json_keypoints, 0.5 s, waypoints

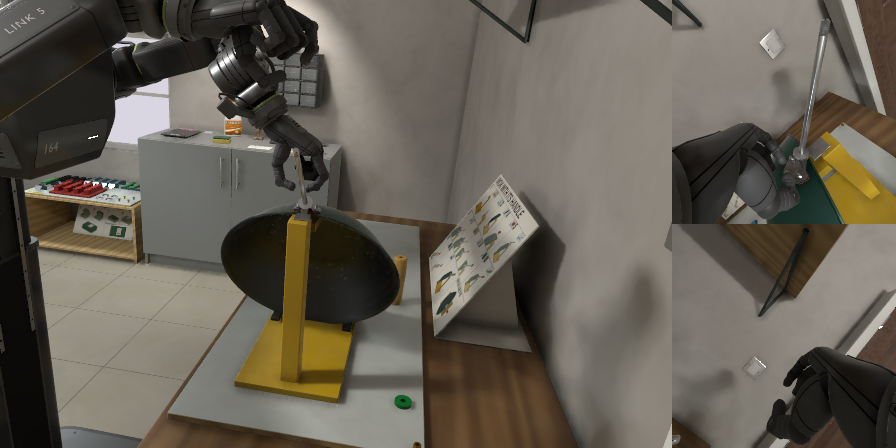R 601 -283 508, 64 0 -77, 77 0 64, 10, tips 14 23 90, 14 56 92, 5 36 62, -9 34 55, -18 33 50. L 573 -100 324, 4 0 -100, -100 -1 -4, 6, tips 14 -27 91, 15 -53 92, 6 -36 62, -8 -34 56, -18 -33 50. Base. Camera 728 -833 538, -12 94 -33, 98 15 8
{"right": {"points": [524.5, -282.7, 600.3, 589.5, -282.6, 498.3, 612.7, -282.7, 517.6], "thumb": [14.2, 23.4, 90.2], "index": [14.3, 56.1, 92.1], "middle": [5.2, 36.2, 61.8], "ring": [-8.6, 34.0, 55.4], "little": [-17.7, 32.5, 50.0]}, "left": {"points": [567.9, -99.9, 443.6, 560.5, -99.6, 323.2, 586.1, -99.4, 324.3], "thumb": [14.4, -26.5, 90.8], "index": [15.2, -53.0, 92.0], "middle": [5.5, -36.4, 62.0], "ring": [-8.1, -34.1, 55.5], "little": [-17.8, -32.9, 50.2]}, "base": [0.0, 0.0, 0.000]}

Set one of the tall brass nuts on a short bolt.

{"right": {"points": [524.6, -282.7, 600.3, 589.6, -282.8, 498.3, 612.8, -282.8, 517.5], "thumb": [14.3, 23.5, 90.2], "index": [14.2, 56.0, 92.1], "middle": [5.2, 36.1, 61.2], "ring": [-8.7, 34.1, 54.9], "little": [-18.1, 32.7, 49.3]}, "left": {"points": [568.9, -99.8, 450.9, 554.8, -99.6, 330.1, 593.3, -99.4, 331.8], "thumb": [14.4, -13.6, 101.8], "index": [12.2, -67.0, 104.0], "middle": [5.5, -36.4, 62.1], "ring": [-8.1, -34.1, 55.9], "little": [-17.7, -32.9, 50.3]}}
